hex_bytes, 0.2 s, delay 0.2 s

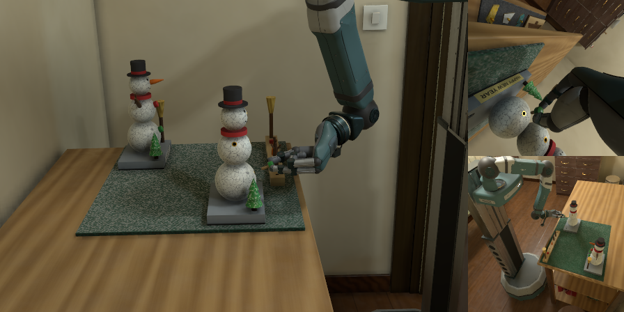R 70 416 1095, -99 13 -7, 10 21 -97, 4, tips 15 33 124, 16 58 126, 7 45 63. Base. Camera 517, -1 34 94, 100 3 0

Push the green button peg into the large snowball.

81C7FB84F802806895FFF8018138017FD812809800800800800800800
